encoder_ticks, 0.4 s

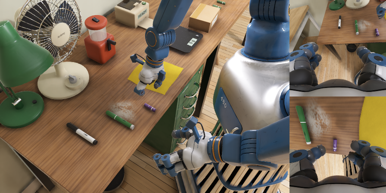R joints -35 51 -41 124 72 12 74, 430 -149 85, 18 3 -98, -73 -67 -16, 49, tips 0 -36 108, 15 35 110, -15 35 110. L joints 24 31 2 145 -43 -45 59, 427 151 173, 71 -46 -54, -62 -77 -16, 82, tips 0 53 116, 15 -51 118, -15 -51 118. Torso joints 206. Camera 547 453 760, -11 -64 -76, -98 18 -1
1654,2632,1579,3458,2865,2187,2886,49,0,-36,108,15,35,110,-15,35,110,2316,2405,2072,3693,1559,1537,2719,82,0,53,116,15,-51,118,-15,-51,118,206

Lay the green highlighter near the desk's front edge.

1950,2475,1901,3520,2845,1942,2766,50,0,-37,109,15,36,110,-15,36,110,2269,2441,2078,3677,1625,1532,2680,48,0,35,108,15,-32,110,-15,-32,110,205
